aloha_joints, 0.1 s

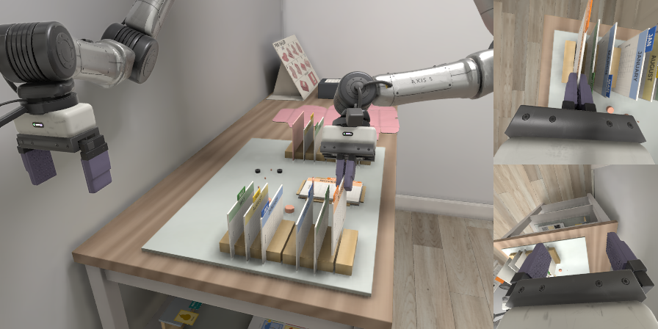R joints 35 15 -25 76 26 -103 20, 580 -222 1005, 0 0 -100, 0 -100 0, 94. L joints 6 37 -68 117 -17 -73 74, 307 138 904, 60 0 -80, -4 -100 -3, 3. Torso joints 642. Base. Camera 949 199 1224, -85 -34 -40, -34 94 -6
[0.103, 0.642, -1.193, 2.039, -0.304, -1.282, 1.290, 0.03, 0.603, 0.262, -0.434, 1.323, 0.458, -1.790, 0.345, 1.00, 0.642, 0.000, 0.000, 0.000]

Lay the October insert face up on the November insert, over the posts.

[0.115, 0.681, -1.258, 2.124, -0.401, -1.332, 1.218, 0.00, 0.603, 0.262, -0.434, 1.325, 0.458, -1.791, 0.345, 1.00, 0.641, 0.000, 0.000, 0.000]
